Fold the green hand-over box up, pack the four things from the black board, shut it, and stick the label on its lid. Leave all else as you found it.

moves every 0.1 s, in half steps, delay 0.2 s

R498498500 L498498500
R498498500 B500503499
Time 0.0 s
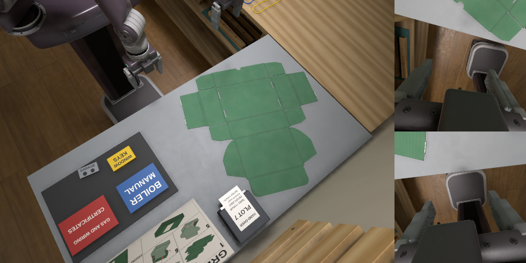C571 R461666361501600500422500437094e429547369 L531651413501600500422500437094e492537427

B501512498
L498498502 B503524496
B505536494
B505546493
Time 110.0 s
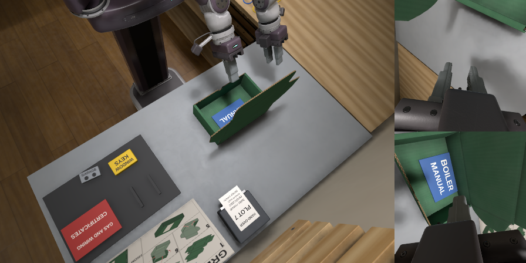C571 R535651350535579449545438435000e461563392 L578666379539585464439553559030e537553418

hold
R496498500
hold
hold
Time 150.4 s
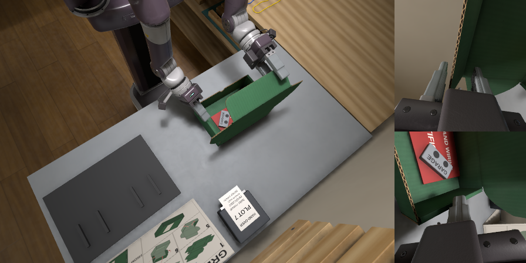C571 R512673326560563451537423447000e467567362 L563633341555524420486597520044e518552412

R480446472548530478539 L498488552510494538500
R482450466550530476500 L522508536504490554512
R484450464550530476500 L538520528500488560500
R482448464550530476500 L542524526498488560500
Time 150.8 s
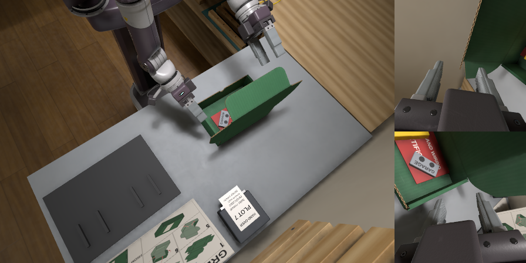C571 R507661322561568459516439422070e457554359 L560628353549544425464589529070e517540424

R482448466550532476500 L544524528498488560500
R482450468550532478500 L542522528500488560500
R488456466550530478500 L542522526500488560500
R500470464546524478500 L542522524498488560500
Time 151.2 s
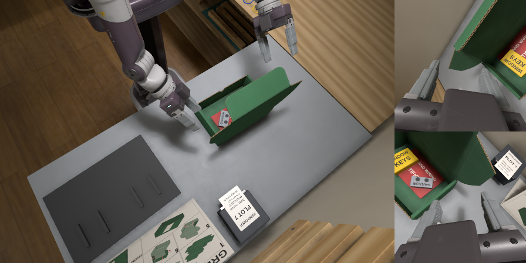C571 R504650314565570470487472405070e449546355 L569633358531561427427564522071e528539427

R524500462528504486500 L542520522498488558500
R540526464510484494500 L540522520498490558500
R530524478502484498500 L536526510498492554500
R510508494500492500500 L528532494500496546500
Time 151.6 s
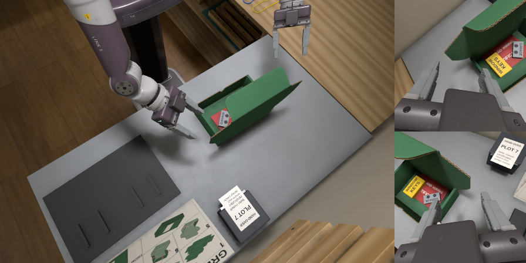C571 R506647306571568483477500403070e448551347 L579638363509569428405527514071e543542427

R500498502498498500500 L516544470500504528500
L506550452500512510500
L500534462
L498510484498502498500
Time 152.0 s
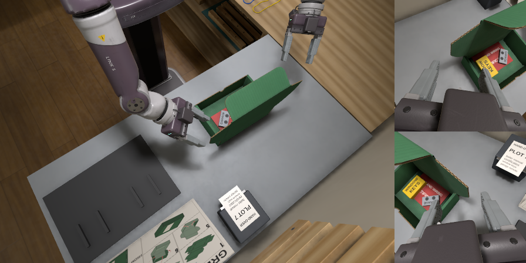C571 R509649304572568487482500402070e449552346 L585646359489569428401499515071e554555422

hold
L496496502
hold
hold
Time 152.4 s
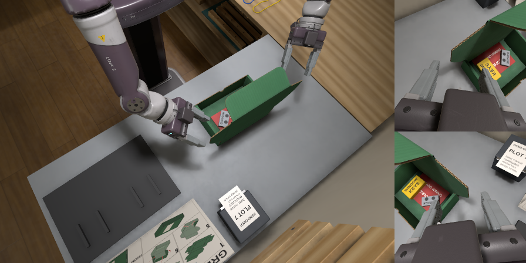C571 R509649304572568487482500402070e449552346 L585649356487568428402500517071e555557421

hold
L498498500
L498498500
hold
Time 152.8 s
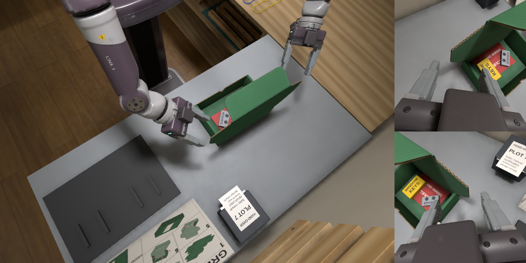C571 R509650304572568487482500402070e449552346 L585650355487568428401500517071e555557421

hold
R514516498500502500500 L496516480500504500500
R530534494500504500500 L496532458500506500500
R540542490500504498500 L498540448500504500500
R538536492500506498474 L496538452500504500474
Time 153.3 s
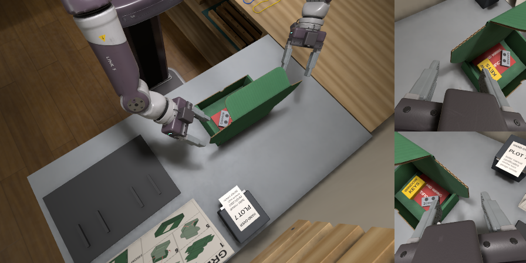C571 R511652304572568487481500402070e452556344 L585652352486568428402500519071e556561418

R522520504498508500500 L488522474500498498500
R508504520498510500466 L478502498498492498460
R500496528500514500500 L472494512498486498480
R504496532500516500489 L468496510500484500490
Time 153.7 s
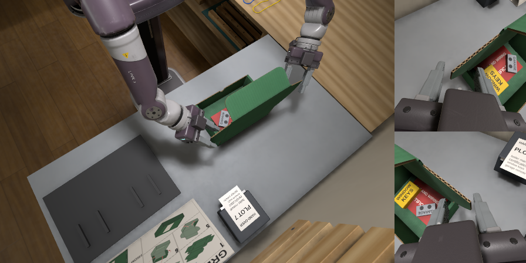C571 R518659303571568483477500403031e456560345 L584659344486569429402500520032e555565413

R508500530498518500500 L468498504500480500489
R510500526500522500500 L472500502500478500500
R508498522500522500500 L476498502500480500500
R506498520500518500486 L478498502500482500486
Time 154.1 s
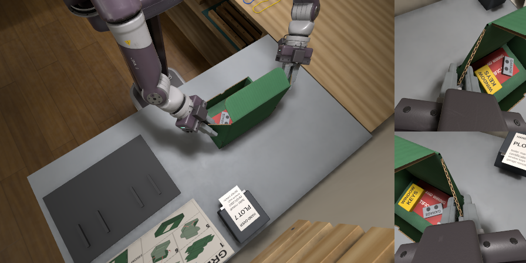C571 R519658308569568475466500406015e459558349 L579658346494568427400500508015e552562413

R502500512500510500500 L486498502502488498500
hold
R502500504500500500500 L494500498
R502500504500502500500 L494500498500498502500
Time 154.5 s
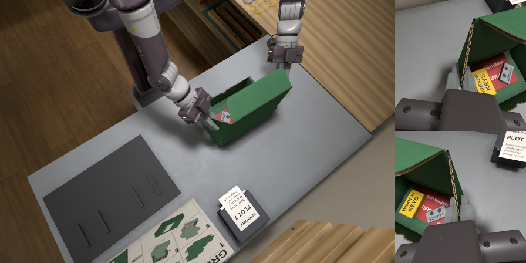C571 R520658312565568466454500411007e462557354 L575658347504568427400501495006e547559412

R506500510498520498500 L488498498498480500500
R508500516496542496500 L482498498496458498500
R508500520496552494500 L478500500494448498500
R508502520494552492500 L478500502492448498500
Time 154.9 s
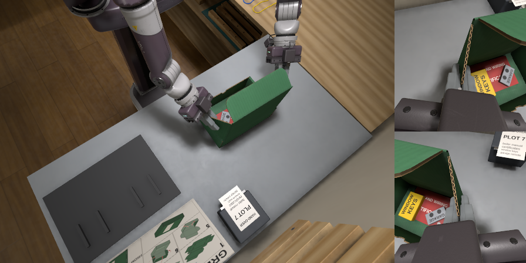C571 R520658312560567458443499418007e465557359 L575658346513568427401501483006e542558410

R508502518492552490500 L478502502488448498500
R506504516490548488500 L480504502486452496500
R500506516484536486500 L484506506482464492500
R494508518478524484500 L486508512478476490500
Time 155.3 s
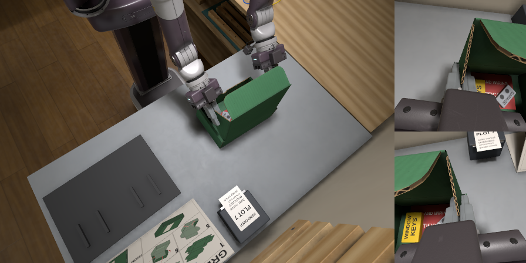C571 R522659316542562434416501446007e476560370 L570659346542562434416500446006e531559404

R490510518474512482500e536548520 L488510516474486486500
R486512516472504482500e534556510 L490510518474494482500
R486516516470500484500 L492514520474500482500
R484516514470496486500 L492516520474504480500
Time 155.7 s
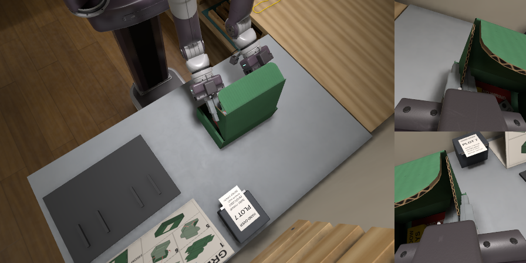C571 R521661320539546420409505458007e483570374 L567661348556546431424495435006e528569399

R484516512470494486500 L494514518474506478500
R484518512470494486500 L494518518476506478500
R486520512468494486500 L494518516474506478500
R488520510470496488500 L494518516476504480500
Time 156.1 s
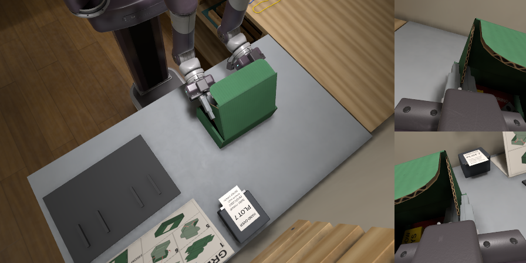C571 R519665323547523415412505453007e486585375 L566665352558523422420495440006e531585399

R490512506482498492500 L496510510486502488500
R492504504 L498502506
L500498502498498498500
L500498502
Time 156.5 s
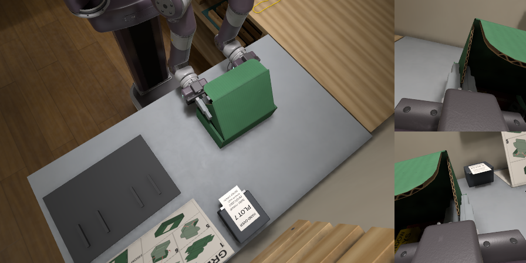C571 R517668324551506414414503449007e487596374 L565668354556506417417497444006e533596399

hold
L500498502500498500520
hold
hold
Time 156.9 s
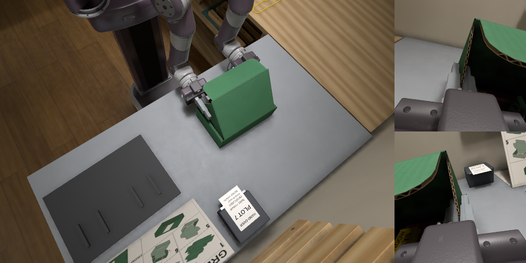C571 R517668324551506414414503449007e487596375 L565668354556506418418497443006e533597399

hold
L494496506
L474494536
L450490570502500500500
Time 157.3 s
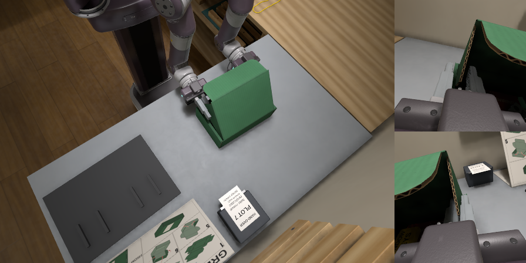C571 R517668324551507414414503449006e487596375 L565668354557506418418497443026e533597399

L439486586
L441486584502502496509e482502530
L454484560512508488500
L466480536524514480522
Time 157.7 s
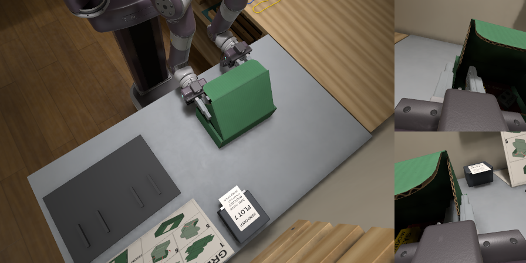C571 R517668324551506414414504449006e487596375 L555666369557508418418498443026e530596403

L476478518536514472500
L482474508542512464506e474428538
L484474502546514462500
L484474500548516464500
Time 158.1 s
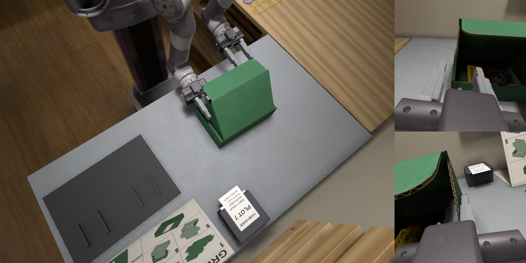C571 R517668324551507414414504449006e487596375 L548663376552517416415522452054e528586409

L486474498550520464500
L488474498548522466500
L490474500548524466500
L490474500548526466500
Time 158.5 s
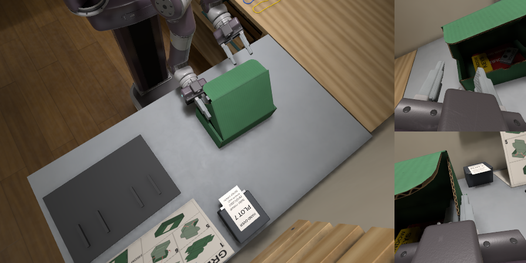C571 R517668324551506414414503449006e487596375 L546657376548533419422558478054e524569412

L490472500546528468500
L490472498544530470500
L490474496542532470500
L490474492542534472500
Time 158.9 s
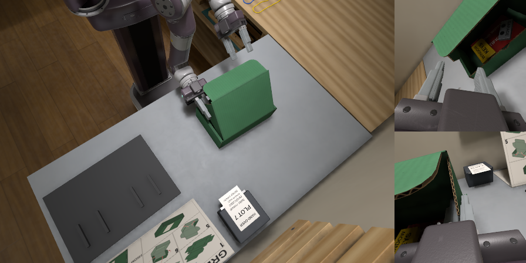C571 R517668324551506414414503449006e487596375 L544652376542550424438577516054e521553417

L488474484542532482500
L484476474542526496500
L478478456546516514500
L472480440550508530500
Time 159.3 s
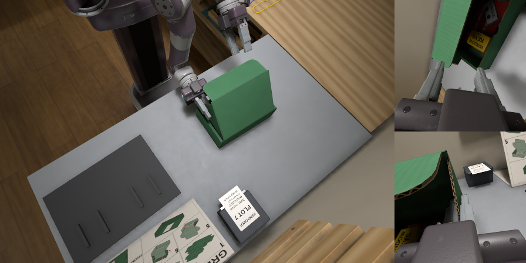C571 R517668324551506414414504449006e487596375 L542647373535567434459574553054e515539422

L466478428554500534500
L466476424556498532500
L462474422556496526500
L462476428552496522500
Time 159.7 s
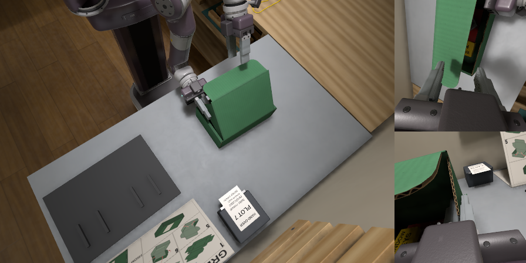C571 R517668324551507414414504449006e487596375 L536642360515591462451540577054e512534417

L476484456534498514500
hold
hold
hold
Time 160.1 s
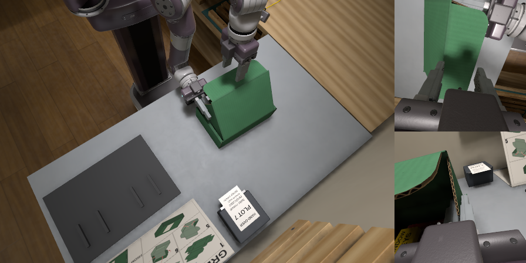C571 R517668324551507414414503449006e487596375 L530638347503600493446508584054e513540406

hold
L500500498
R500498500 L498512490
L498534478
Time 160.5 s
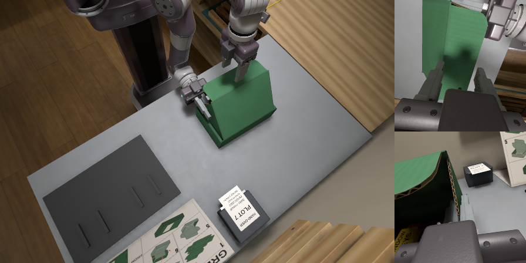C571 R517668324551506414414504449006e487596375 L530638348502600492446508584054e513540405

L498546472
L498546476500502500500
L498538486
L498530494
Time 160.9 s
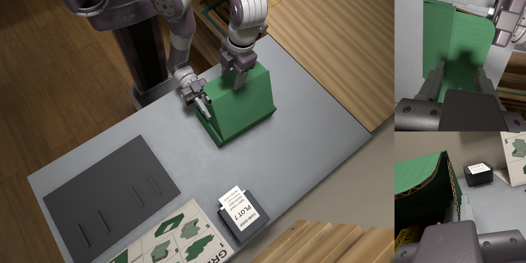C571 R517668324551507414414504449006e487596375 L530646343502600493446507584054e514547399

L498520500
L498510502
hold
R500494500498500498500
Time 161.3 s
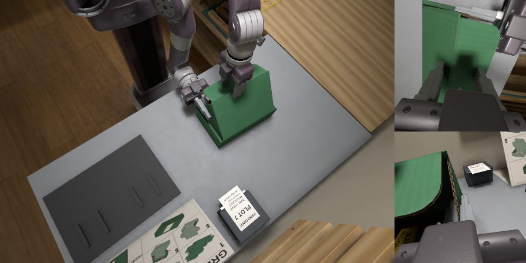C571 R517669324551506414414503449006e487597375 L530651341502600492447508584055e514550397

hold
R500496502498500498520
hold
R498498502
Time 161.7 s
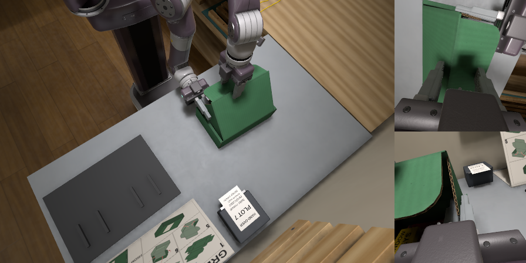C571 R517668324551506414414503449007e487597375 L531651341503600492447508584055e514550397

hold
R484498522
R462494562500500502500
R447490584
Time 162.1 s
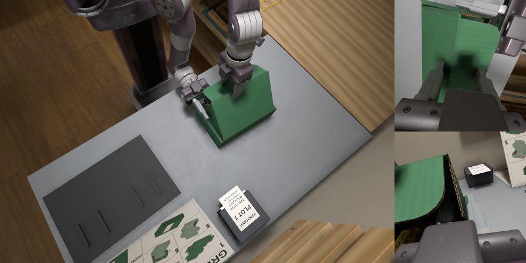C571 R517668325551505414414504449026e487597376 L530652341502600492447508584055e514550397

R441490580502496504497
R442494542514484508485
R444498492532468516500
R448504456548458520489
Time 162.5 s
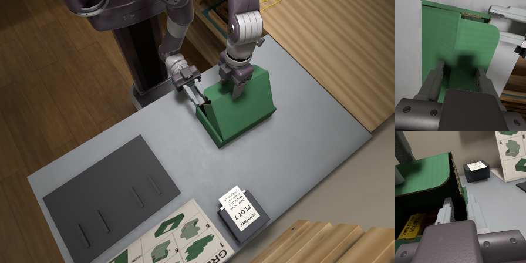C571 R506667340554509416416503446012e487594384 L530652342502600492447508584055e514550397

R456504440554456518500
R472506434558464510500
R496512426568482502500
R517518418574498498500
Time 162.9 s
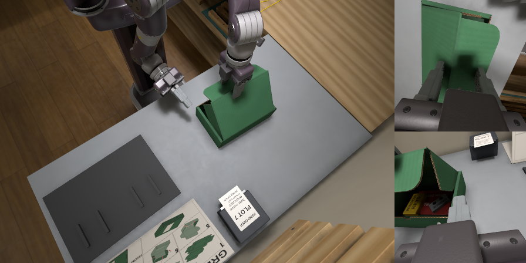C571 R497668330570541442432515428000e463575350 L530652341502600493447508584055e514550397

R531520412576506496500
R539524412572504500500
R545524416560496508500
R548524422548490512500
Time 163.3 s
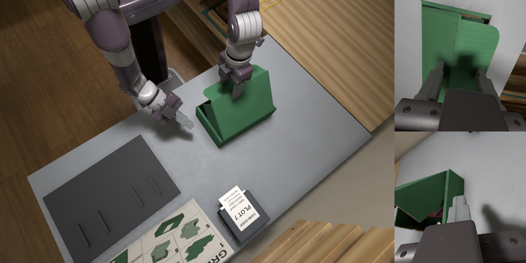C571 R502672312573562473435553445000e452569339 L530652341502600492447508584055e514550397

R556524430538484516500
R564526438530478518500
R568526464520480516500
R574524500512488512500
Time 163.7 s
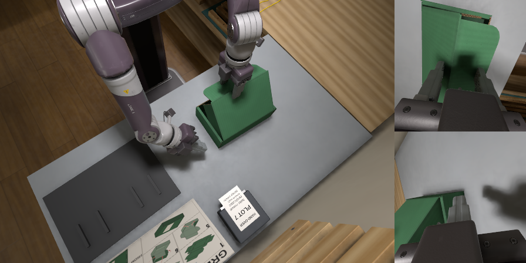C571 R514678296568573504434563459000e456585332 L530652341502600492447508584055e514550397

R582520533
R584518553
R562514554
R530508544
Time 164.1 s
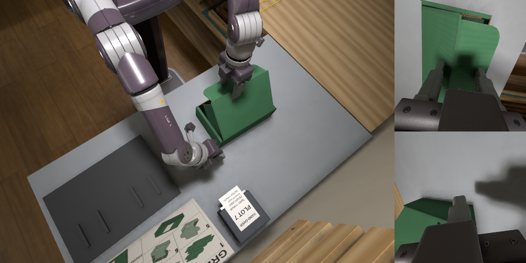C571 R531683297561577515433561458000e465599336 L530652341502600492447508584055e514550397

R508502528
R498500514
hold
hold
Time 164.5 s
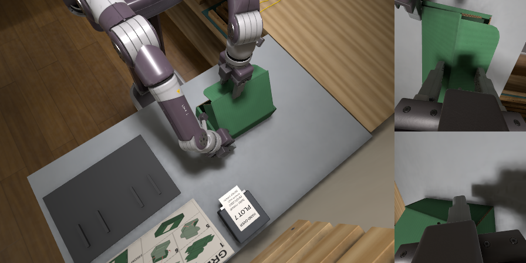C571 R537685305562577514433562458000e468596339 L530652341502600492447508584055e514550397

L498502504498500500500
L492514510486500496500
L488528516476502494500
L492532512474502492500
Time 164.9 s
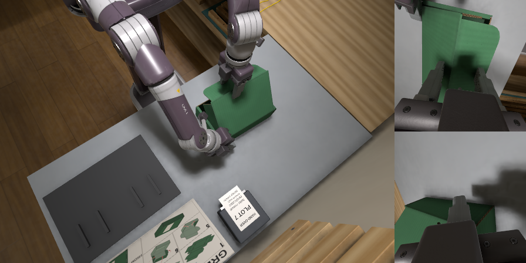C571 R537685305562577515433562458000e468596339 L530652342503600490447510584055e514549398

L498530502476502492497
L504530496478502492500
L504528494476502492496
Re500500500 L504528496476502494500e500530512
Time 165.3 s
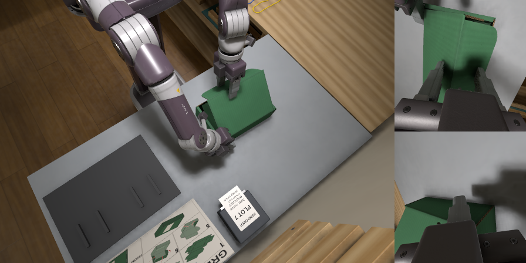C571 R537685305562577515433562458000e468596339 L529659343508596472449528582052e513549400

L502530498478502494500e500536510
L500530500482502494497e502530494
L500532500490502496504e504526484
L500532500496500498500e504528482
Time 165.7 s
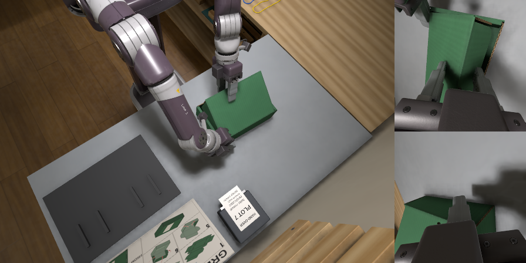C571 R536685305562577515433562458000e468597339 L530665342512589456452544576047e513555401

L498530502500500500507e504526484
L492516512512500504500e500510490
R500498504 L486502520522498508509
L482504524530496510500
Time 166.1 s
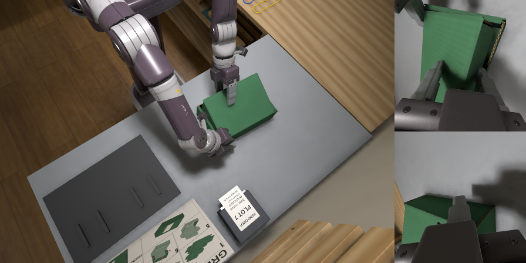C571 R537685305562577515433562458000e468596339 L529672343513588455453545576062e513558398

R500496502500500500500 L486508520530496510505
L488516518526498508500
L488522516522500506500
L490524514516500504500
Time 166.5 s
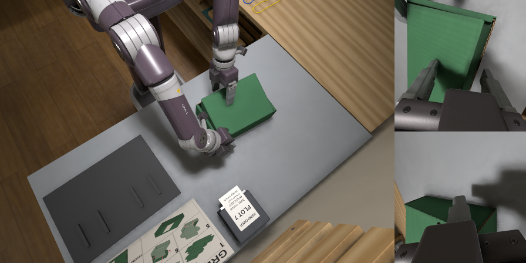C571 R537685305562577515433562458000e468596339 L527673347507596474448526582076e513558396

L492524510510500504500
L496522508
L498522506502500502503
L498518504
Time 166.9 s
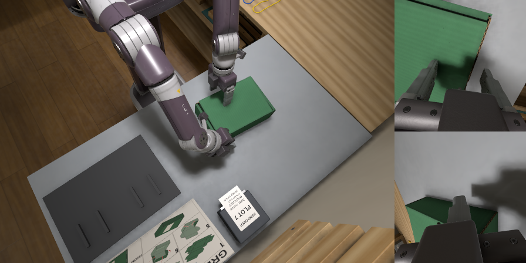C571 R537685305562577515433562458000e468596339 L526678348505598483448517584076e514562393

L500514500
hold
hold
hold
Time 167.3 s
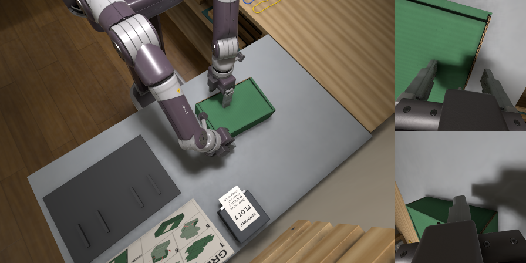C571 R537685305562577515433562458000e468596339 L525681349505598483448517584079e514564392

R488476486 L502472502
R476452470496498500514 L508438504502500502473
R472448470474490506512 L536430506504500500500
R474456478450480510521 L566446514506502500460
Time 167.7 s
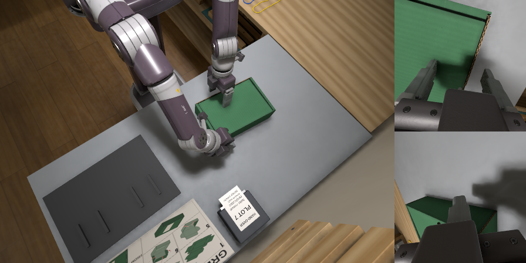C571 R535682303562577515433562458000e466593337 L526677349505599483448517584079e514559395

R480462482438476514500 L596460519506504500463
R484468486442476514500 L604472519508504500500
R490480492464484510500 L570484512
R494492498486494504500
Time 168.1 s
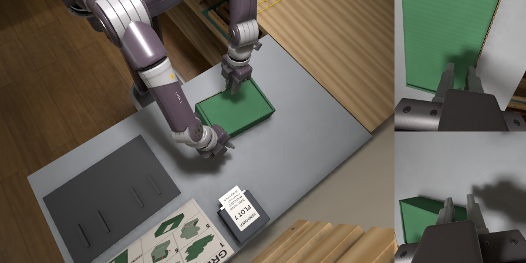C571 R530673297556583494438537431024e467577341 L542666352504599487449513585015e523556400

L504496500500500498486
R492488498482494504503 L532490506502500498500
R490476490458484508500 L574482514504502500500
R490470488448480510500 L596480519506502500500
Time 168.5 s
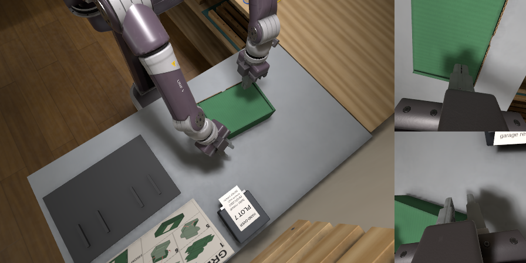C571 R529672296554583487441527424024e467574343 L548665353504599489450511586000e526556400

R488474490452482512500e500478522 L594482519506502500500
R486476488454482512500 L584482517506502498500
R484478486454482512500 L556486510504502498500
R484474486452480510500 L522492506
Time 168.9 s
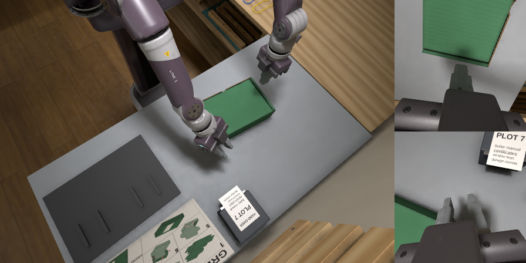C571 R527666293552578465451494413027e466569349 L568661356503600493451507587000e536559403

R484478488452480512500e464546550 L502496502e502500500
R484478486448478514500e486522522 Le500502498
R486478478442476520500
R486478468440476528500
